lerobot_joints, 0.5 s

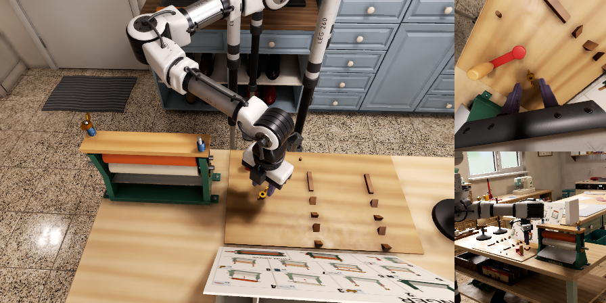R joints 38 86 -99 113 83 -84 -86, 663 145 64, 0 0 -100, 31 95 -1, 36. Torso joints 662. Base. Camera 1031 214 707, -55 -25 -80, -38 92 -2
{"j1.pos": 37.9, "j2.pos": 86.3, "j3.pos": -99.0, "j4.pos": 113.5, "j5.pos": 83.0, "j6.pos": -83.5, "j7.pos": -85.6, "grip.pos": 33, "t1.pos": 662.4, "forward.pos": 0.0, "left.pos": 0.0, "turn_left.pos": 0.0}

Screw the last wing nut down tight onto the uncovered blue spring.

{"j1.pos": 37.6, "j2.pos": 85.0, "j3.pos": -100.5, "j4.pos": 112.9, "j5.pos": 81.3, "j6.pos": -82.6, "j7.pos": -85.7, "grip.pos": 33, "t1.pos": 662.5, "forward.pos": 0.0, "left.pos": 0.2, "turn_left.pos": 0.0}
